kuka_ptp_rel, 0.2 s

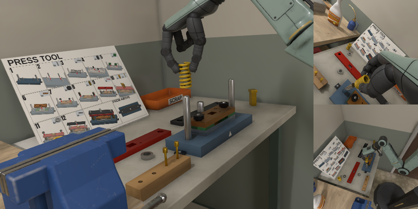R joints -38 2 136 14 -103 -17, 362 306 219, 1 -1 -100, 46 89 0, 22, tips 20 36 149, 31 75 150, 8 77 150, -14 52 68. Torso joints 752. Base. Camera -358 383 306, 97 0 -24, -2 -100 -8

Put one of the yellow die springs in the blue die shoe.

PTP_REL {A1 -0.85, A2 -0.98, A3 -0.31, A4 -0.44, A5 1.29, A6 0.03}
GRIP(7.0)
